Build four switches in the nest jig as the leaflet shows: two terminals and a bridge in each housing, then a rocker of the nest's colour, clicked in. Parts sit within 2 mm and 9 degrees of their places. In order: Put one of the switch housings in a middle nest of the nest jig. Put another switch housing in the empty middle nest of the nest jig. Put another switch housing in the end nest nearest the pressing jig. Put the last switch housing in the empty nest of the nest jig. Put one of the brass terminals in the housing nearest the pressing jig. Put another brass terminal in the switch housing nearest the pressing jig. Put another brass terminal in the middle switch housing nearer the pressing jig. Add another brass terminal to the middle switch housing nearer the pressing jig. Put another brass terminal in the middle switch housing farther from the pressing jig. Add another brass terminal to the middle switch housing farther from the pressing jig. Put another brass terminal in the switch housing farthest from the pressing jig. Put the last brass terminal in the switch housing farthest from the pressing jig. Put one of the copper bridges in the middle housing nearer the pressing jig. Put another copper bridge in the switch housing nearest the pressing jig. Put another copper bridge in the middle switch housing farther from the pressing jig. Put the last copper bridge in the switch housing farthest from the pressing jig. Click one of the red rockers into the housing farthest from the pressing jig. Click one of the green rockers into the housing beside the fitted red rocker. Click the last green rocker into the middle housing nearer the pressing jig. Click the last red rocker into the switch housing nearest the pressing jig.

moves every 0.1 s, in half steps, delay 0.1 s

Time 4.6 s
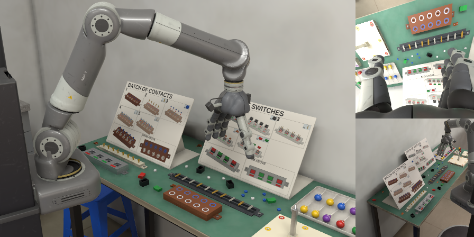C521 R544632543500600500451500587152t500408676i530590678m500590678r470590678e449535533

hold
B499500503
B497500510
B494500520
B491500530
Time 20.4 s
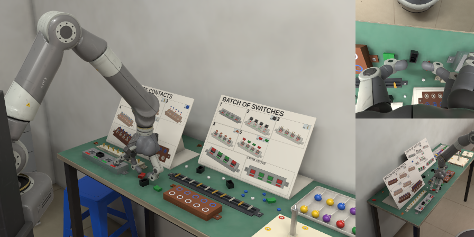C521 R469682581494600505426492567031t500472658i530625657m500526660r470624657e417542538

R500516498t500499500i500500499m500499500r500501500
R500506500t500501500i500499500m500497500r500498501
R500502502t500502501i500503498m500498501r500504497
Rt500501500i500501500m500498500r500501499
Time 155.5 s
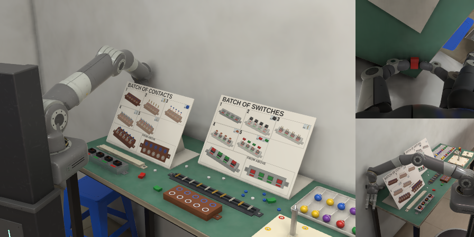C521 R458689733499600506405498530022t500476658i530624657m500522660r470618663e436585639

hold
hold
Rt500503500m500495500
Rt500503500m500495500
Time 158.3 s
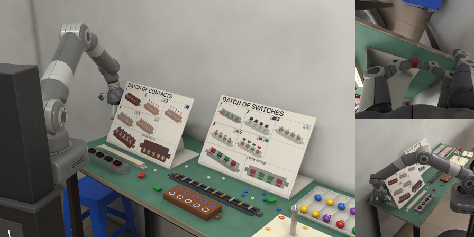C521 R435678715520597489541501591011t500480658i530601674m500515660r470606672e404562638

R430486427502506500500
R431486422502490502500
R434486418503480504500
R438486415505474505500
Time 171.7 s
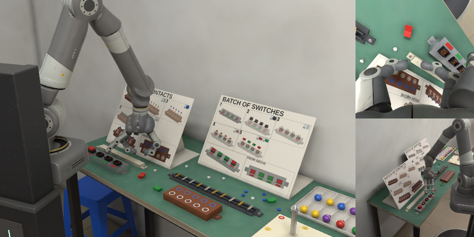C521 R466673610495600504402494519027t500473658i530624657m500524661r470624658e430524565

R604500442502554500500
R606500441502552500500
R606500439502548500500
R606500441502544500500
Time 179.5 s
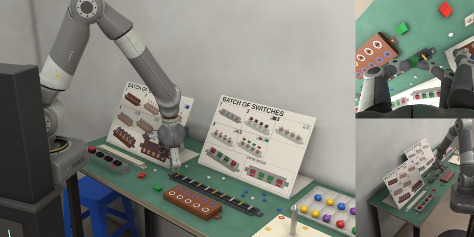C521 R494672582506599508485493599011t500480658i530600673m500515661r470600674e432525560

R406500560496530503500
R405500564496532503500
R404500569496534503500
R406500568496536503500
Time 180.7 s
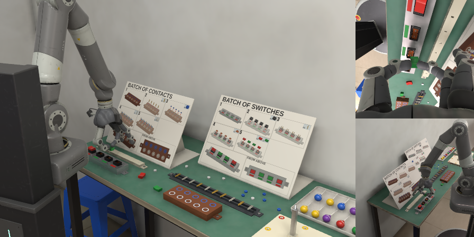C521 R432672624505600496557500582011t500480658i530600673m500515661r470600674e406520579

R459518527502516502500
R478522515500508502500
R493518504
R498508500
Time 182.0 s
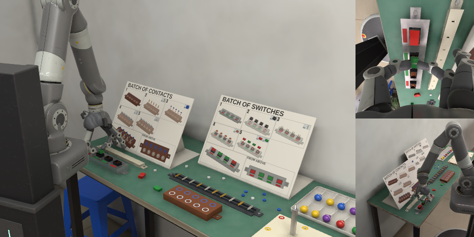C521 R420679632503600496571501570011t500480658i530600673m500515661r470600674e406523589

R500506500
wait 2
R500506500t500508495i500503498m500487493r500504498
R500508500t500515491i500504498m500477486
R500512500t500521486i500501500m500469478r500501500
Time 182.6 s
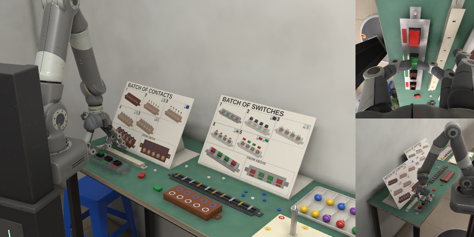C521 R420680632503600496571500570011t500480658i530600673m500515660r470600674e407523590

R500518500i500496502r500496502
R500524500t500521487i500493503m500468478
R500528500i500494503r500496502
R502530500i500496502r500496502
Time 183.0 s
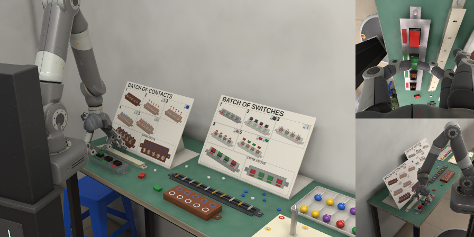C521 R420680632503600496571500570012t500480657i530599674m500515659r470600674e407524591

R502532500
R500532500
R500530500i500499501r500497501
R500522500
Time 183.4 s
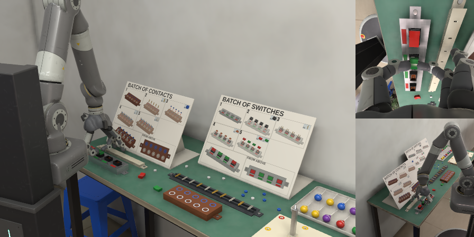C521 R420681632503600496571500570013t500479656i530596676m500515657r470597676e407524592

R500512500
R500506500
R500500498
R500500500
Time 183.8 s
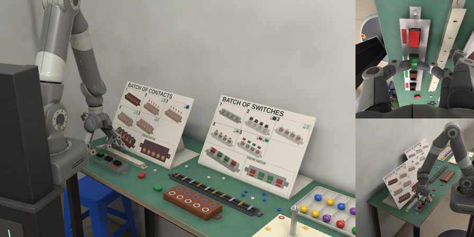C521 R420680632503600496571501570011t500480657i530595676m500515659r470594677e407524591

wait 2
Rt500511494m500482490
Rt500500499m500499500
Rt500498500m500501500
Rt500497500m500503500
R500502498t500496500m500505500
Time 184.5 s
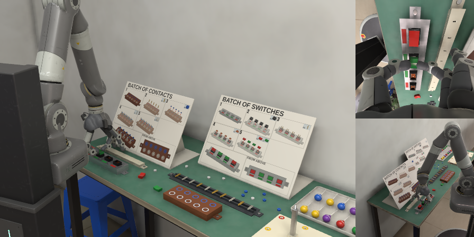C521 R420680632503600496571500570012t500479658i530595676m500514659r470594677e407523590

Rt500495500i500508496m500507500r500509496
Rt500498500i500517491m500505500r500519490
Ri500517490r500520489
Rt500501500i500515490r500516489
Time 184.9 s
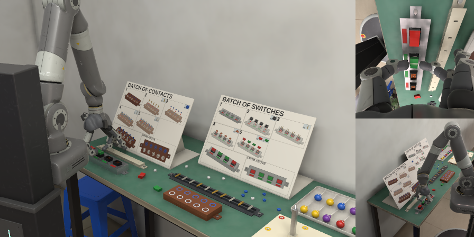C521 R420680632503600496571500570022t500475658i530603673m500521660r470603673e407523590

Ri500511491r500511492
R500494500500502500500i500511491r500508493
R500484500i500508493r500507494
R502468500500510500500
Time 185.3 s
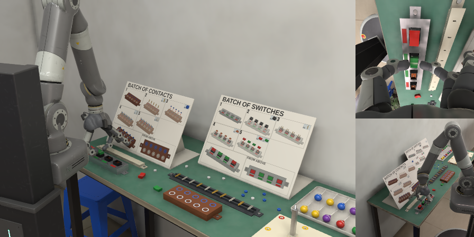C521 R420679632503600496572500570022t500476658i530621660m500521660r470621660e407523590

R502452498500526500500
R507430494502546500500i500501499
R516410487502566500500
R529408472500578500500
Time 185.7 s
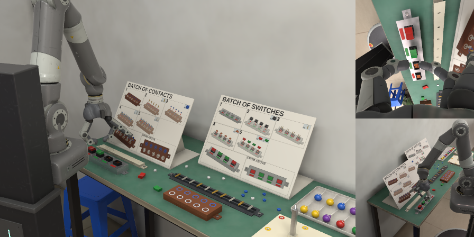C521 R421669631503600496584500554022t500476658i530624657m500522660r470624658e402519579

R543424459500584500500
R555448448500586500500
R561474439500588500500
R562492436500588500500
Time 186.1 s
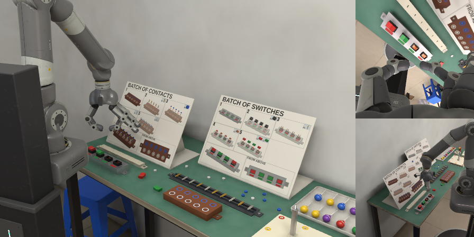C521 R431651621500600497599499485022t500476658i530624657m500522660r470624657e394516561

R562500436500586498500
R562502436498586498500
R563502438498588498500
R563502438497588496500
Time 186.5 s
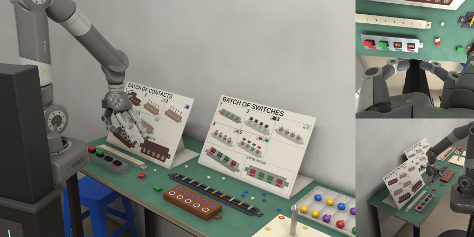C521 R445651607498600498568500427022t500476658i530624657m500522660r470624657e393516556

R562502436497586496500
R564500434497586496500
R566500433497586496500
R569502431498586498500
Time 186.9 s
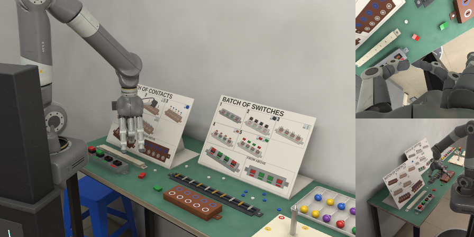C521 R459651593498600498506498400022t500476658i530624657m500522660r470624657e395516557

R573502428498586498500
R573500428497580496500
R568500433497568496500
R554500444498552498500
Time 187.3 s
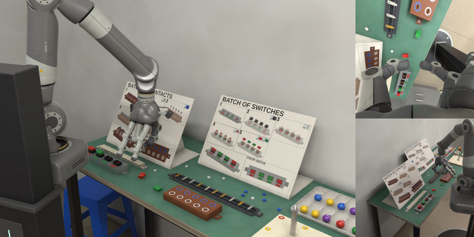C521 R473651579498600499451498413022t500476658i530624657m500522660r470624657e403517560

R539500459498534498500
R524500477498518498500
hold
hold
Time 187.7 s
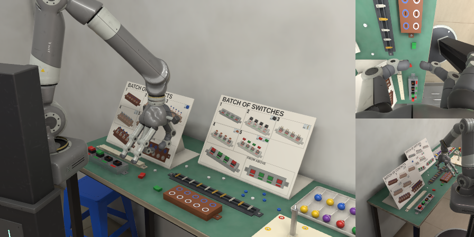C521 R482651569498600498428497431022t500476658i530624657m500522660r470624657e409518562

hold
hold
R500504500
R500514500e501514496
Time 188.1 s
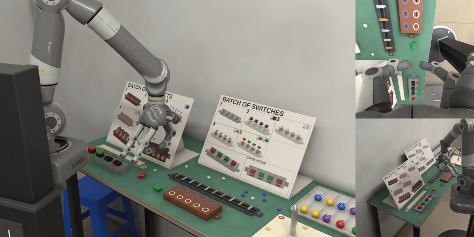C521 R482651570498600498428497431022t500476658i530624657m500522660r470624657e409518562

R500528500e499530496
R500540498e500540500
R500550500e505542503
R500552500e507542503
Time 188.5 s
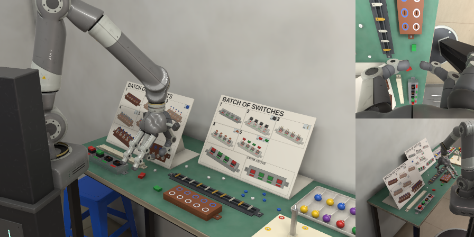C521 R482657569498600498428497431022t500476658i530624657m500522660r470624657e409523562

R500544500e502540500
R500538500e498540498
R500538500e498540500
R500538500e498540500
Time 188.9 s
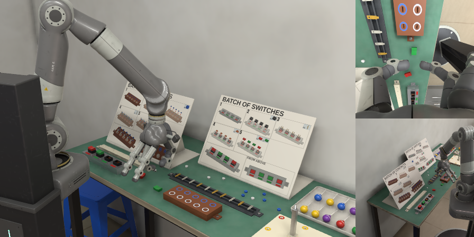C521 R482669569498600498428497431022t500476658i530624657m500522660r470624657e410533562

R500538500e498540498
R500540500e500540498
R500538500e500540500
R500532500e493538497
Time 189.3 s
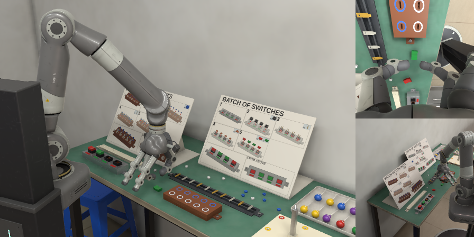C521 R482677569498600498428497431022t500476658i530624657m500522660r470624657e410542562

R500518500e491530496
hold
R500500500
hold
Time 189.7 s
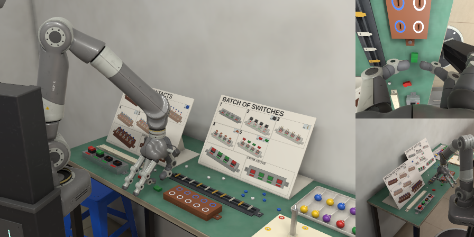C521 R482681569498600498428497431022t500476658i530624657m500522660r470624657e409548561

hold
hold
R498518500
R496532499
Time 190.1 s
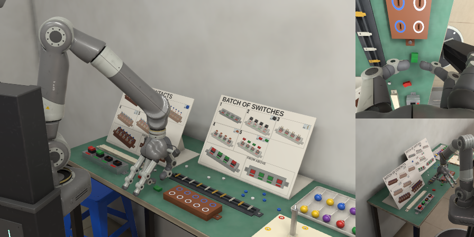C521 R482681569498600498428497431022t500476658i530624657m500522660r470624657e409548562

R498534500
R500526500
R500518500
R500510500
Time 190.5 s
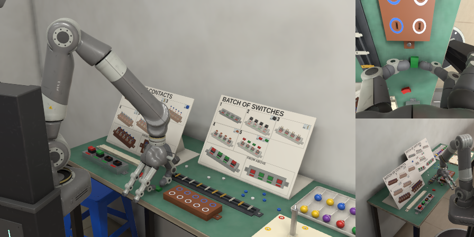C521 R482688569498600498428497431022t500476658i530624657m500522660r470624657e414549564

R498506500
hold
R500500500
hold
Rt500504500m500496500
Rt500505500
